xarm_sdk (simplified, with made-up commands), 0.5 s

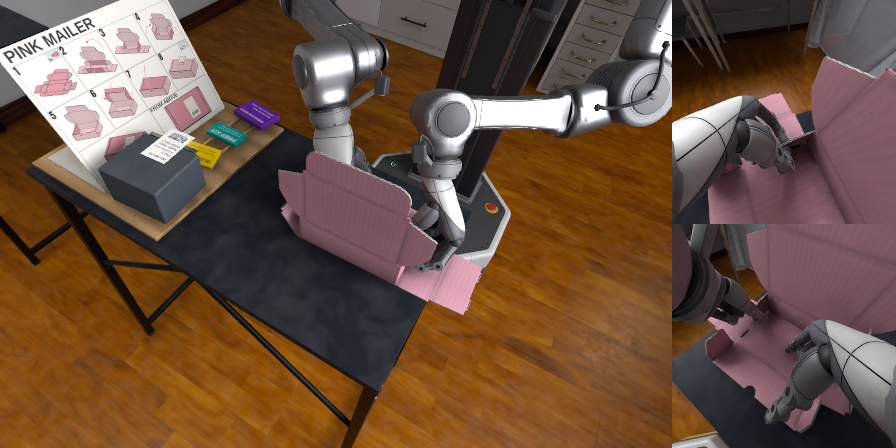R 591 -26 773, -37 31 -87, 91 29 -28, 67, tips 9 -6 134, 16 106 136, 6 47 80, -11 44 71. L 657 94 758, 48 -33 -81, -4 -94 35, 0, tips 18 -43 123, 21 -60 124, 7 -49 68, -11 -47 60. Base. Camera 1060 160 1308, -57 -28 -78, -52 85 7
right.set_servo_cartesian([591.1, -26.3, 772.6, -162.0, -23.2, 100.4])
right.set_gripper_position(546)
right.move_thumb(9.3, -6.4, 133.8)
right.move_index(16.2, 106.2, 136.0)
right.move_middle(6.2, 46.9, 80.1)
right.move_ring(-11.2, 43.8, 71.1)
left.set_servo_cartesian([657.4, 93.9, 757.7, 156.6, -27.7, 8.8])
left.set_gripper_position(0)
left.move_thumb(18.4, -43.4, 122.5)
left.move_index(21.2, -59.8, 123.6)
left.move_middle(7.0, -48.5, 67.5)
left.move_ring(-10.8, -46.8, 60.3)
base.move(0.0, 0.0, 0.0)

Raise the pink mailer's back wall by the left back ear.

right.set_servo_cartesian([588.9, -29.6, 757.2, -158.0, -22.2, 98.3])
right.set_gripper_position(594)
right.move_thumb(9.5, -5.6, 133.8)
right.move_index(9.3, 121.3, 128.0)
right.move_ring(-11.2, 43.8, 71.2)
left.set_servo_cartesian([668.6, 84.0, 773.2, 156.1, -27.6, 8.5])
left.set_gripper_position(5)
left.move_thumb(17.6, -38.9, 121.8)
left.move_index(19.9, -63.5, 123.2)
left.move_middle(7.0, -48.3, 67.8)
left.move_ring(-10.8, -46.1, 60.6)
base.move(0.0, -0.1, 0.0)
